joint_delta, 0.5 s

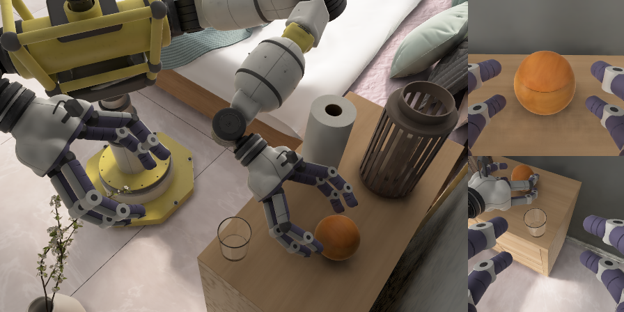R joints 92 15 -37 90 -107 93 -80, 813 13 292, 44 63 -64, 82 -57 0, 109, tips 29 -67 235, 29 67 235, -29 67 234, -29 -67 235. L joints 126 36 -123 108 -137 83 17, 940 401 73, 81 44 -39, 48 -88 0, 129, tips 30 77 234, 29 -77 234, -29 -77 234, -29 77 234. Torso joints 301. Camera 1276 26 927, -57 23 -79, 37 93 0

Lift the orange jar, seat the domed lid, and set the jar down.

R502499500499500501500501t500500500i500500500m500501501r500500500 L570492559529636555453501t500501500i500499500m500500500r500500500 T498
